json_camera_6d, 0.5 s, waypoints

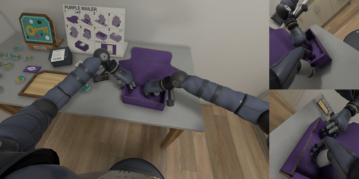R 87 36 697, 4 44 90, -97 -21 15, 0, tips 12 40 121, 23 43 122, 6 51 125, -10 42 60, -21 40 54. L -47 1 686, 0 59 81, -97 -19 14, 16, tips 15 -36 122, 23 -67 125, 6 -67 125, -10 -41 60, -21 -40 54. Base. Camera 602, 0 -59 -81
{"right": {"position": [0.087, 0.036, 0.697], "rotation": [-0.253, 0.872, -0.418, -0.966, -0.210, 0.148], "gripper": 0.000, "thumb": [0.012, 0.040, 0.121], "index": [0.023, 0.043, 0.122], "middle": [0.006, 0.051, 0.125], "ring": [-0.010, 0.042, 0.060], "little": [-0.021, 0.040, 0.054]}, "left": {"position": [-0.047, 0.001, 0.686], "rotation": [-0.232, 0.786, -0.573, -0.973, -0.187, 0.137], "gripper": 0.016, "thumb": [0.015, -0.036, 0.122], "index": [0.023, -0.067, 0.125], "middle": [0.006, -0.067, 0.125], "ring": [-0.010, -0.041, 0.060], "little": [-0.021, -0.040, 0.054]}, "base": [0.000, 0.000, 0.000]}

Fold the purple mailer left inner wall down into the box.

{"right": {"position": [0.089, 0.042, 0.705], "rotation": [-0.252, 0.871, -0.421, -0.966, -0.205, 0.154], "gripper": 0.000, "thumb": [0.013, 0.041, 0.121], "index": [0.028, 0.053, 0.126], "middle": [0.006, 0.050, 0.124], "ring": [-0.010, 0.042, 0.060], "little": [-0.021, 0.040, 0.054]}, "left": {"position": [-0.048, -0.003, 0.685], "rotation": [-0.233, 0.788, -0.569, -0.937, -0.026, 0.348], "gripper": 0.000, "thumb": [0.018, -0.056, 0.115], "index": [0.022, -0.052, 0.121], "middle": [0.006, -0.053, 0.120], "ring": [-0.010, -0.042, 0.059], "little": [-0.022, -0.041, 0.053]}, "base": [0.000, 0.000, 0.000]}
